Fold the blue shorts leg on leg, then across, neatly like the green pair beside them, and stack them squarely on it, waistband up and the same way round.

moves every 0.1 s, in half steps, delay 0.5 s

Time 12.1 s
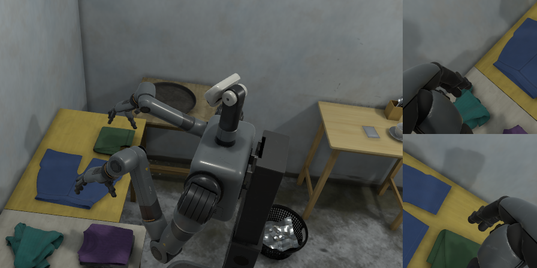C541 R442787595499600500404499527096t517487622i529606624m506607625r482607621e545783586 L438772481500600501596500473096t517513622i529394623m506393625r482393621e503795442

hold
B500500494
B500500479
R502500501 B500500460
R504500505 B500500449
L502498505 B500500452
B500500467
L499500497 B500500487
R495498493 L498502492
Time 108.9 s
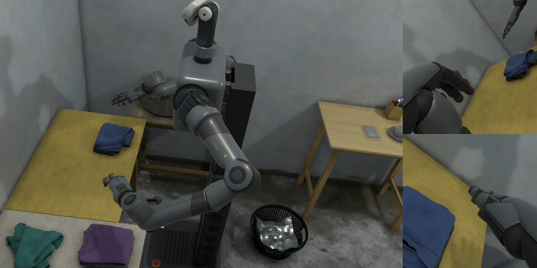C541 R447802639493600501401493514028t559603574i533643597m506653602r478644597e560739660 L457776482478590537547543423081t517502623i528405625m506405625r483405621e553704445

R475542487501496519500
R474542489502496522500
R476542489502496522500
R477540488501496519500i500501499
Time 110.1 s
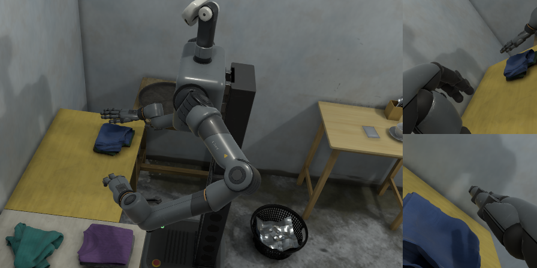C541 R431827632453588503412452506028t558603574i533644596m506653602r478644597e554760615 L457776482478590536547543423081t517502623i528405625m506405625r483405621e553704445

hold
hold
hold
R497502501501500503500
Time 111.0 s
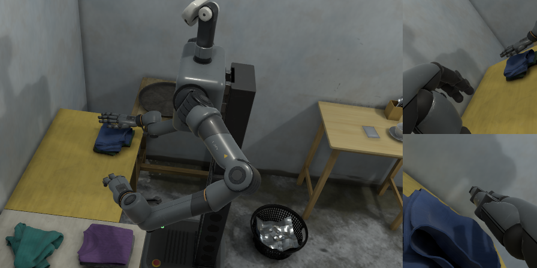C541 R427832630444583503417444505028t557603574i533643597m506653602r478644597e545763605 L457776482478590537547543423081t517502623i528405625m506405625r483405621e553704445

R495514497501500507500
R496516498501500507500
R500518500500500504500e491504509
R503520499e495504513
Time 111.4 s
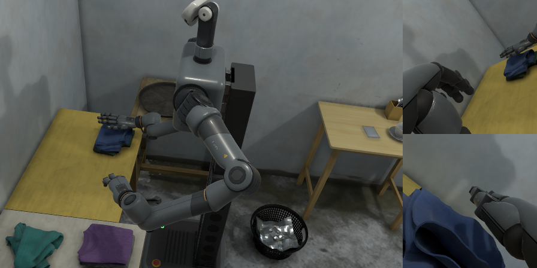C541 R425834630442581504419442505028t557603574i533643597m506653602r478644597e543764605 L456776482478590537547543423081t517502623i528405625m506405625r483405621e553704445

R508524502e494504511
R509524500501500498500e495502509
R510522499499500497500
R510522499500500496500
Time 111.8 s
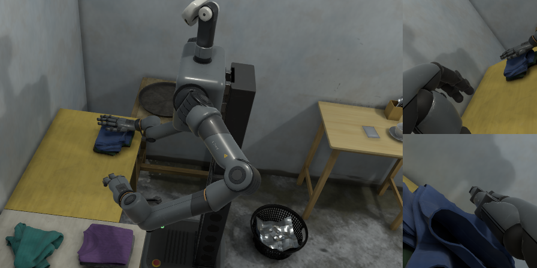C541 R424837629438578504422438505028t557603574i533643597m506653602r478644597e539764604 L457776482478590537547543423081t517502623i528405625m506405625r483405621e553704445

R509520500501500494500
R506516501499500493500e503502511
R506514501498500492500e506500514
R507512499500500491500e504500509
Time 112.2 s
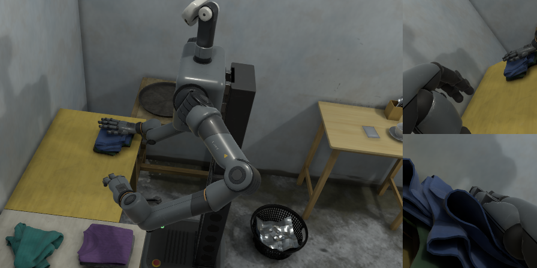C541 R425842629438578504422437505028t557603574i533643597m506653602r478644597e538765607 L457776482478590537547543423081t517502623i528405625m506405625r483405621e553704445

R506510501499500493500
R504510500499500493500t501500500
R504508500
R503506499499500497500
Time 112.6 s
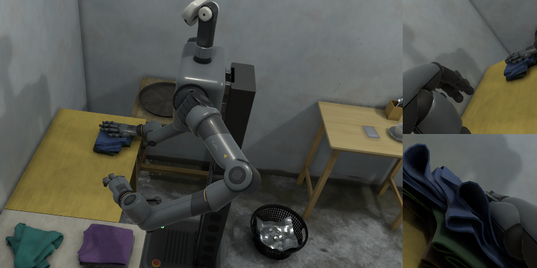C541 R427846629441580504420441505028t557603574i533643597m506653602r478644597e538765608 L456776482478590537547543423081t517502623i528405625m506405625r483405621e553704445

hold
hold
hold
Rt499500500i500499500r500499501
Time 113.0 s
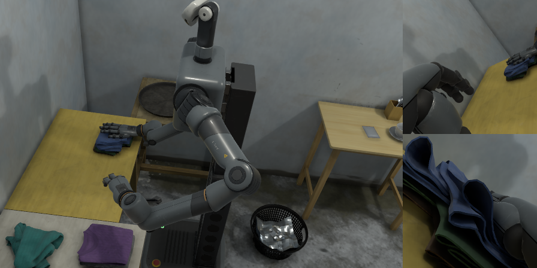C541 R428848629446584503416446505028t558603574i533643596m506653602r478644597e539765609 L457776482478590537547543423081t517502623i528405625m506405625r483405621e553704445

hold
hold
hold
R502502501501500498500e504500509
R502504501500500496500e507500513
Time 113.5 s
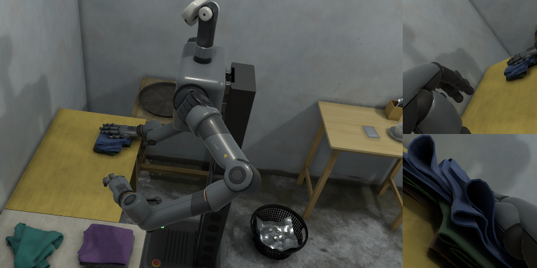C541 R429849629447585503416447505028t558603574i533643596m506653602r478645596e539765609 L457776482478590537547543423081t517502623i528405625m506405625r483405621e553704445

R503504499500498496500i500500501
R502504501500500496500
Rt499500500r500499501
Rt498500500
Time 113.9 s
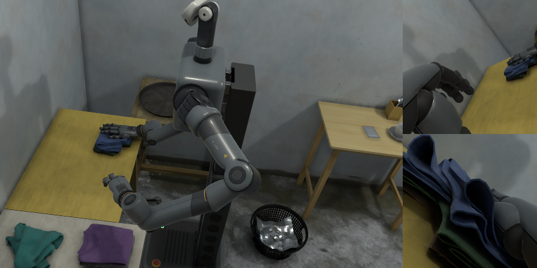C541 R429849629447585503415447506028t557603574i533643596m506653602r478644597e539765609 L457776482478590537547543423081t517502623i528405625m506405625r483405621e553704445

R502502501t498501500
Rt496501500i500499502
Rt497501500
Ri500498502
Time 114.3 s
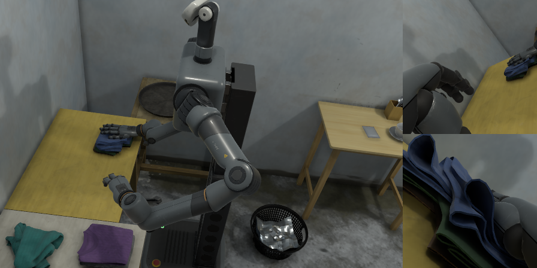C541 R429849629450586503414449506028t557603574i533643596m506653601r478644597e540765611 L457776482478590537547543423081t517502623i528405625m506405625r483405621e553704445

Ri500499500
Ri500499500
hold
Ri500499501
hold
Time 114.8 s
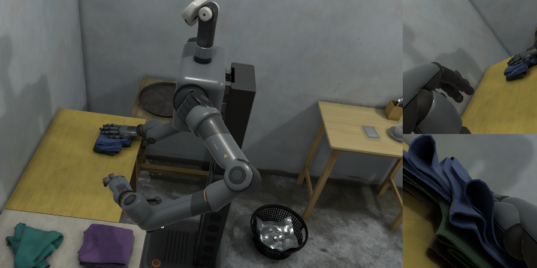C541 R429849629450586503414449506027t554604574i533643596m506653601r478644597e540765611 L457776482478590537547543423081t517502623i528405625m506405625r483405621e553704445

Rr500500501
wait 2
Rr500500501
Ri500500501r500501499
hold
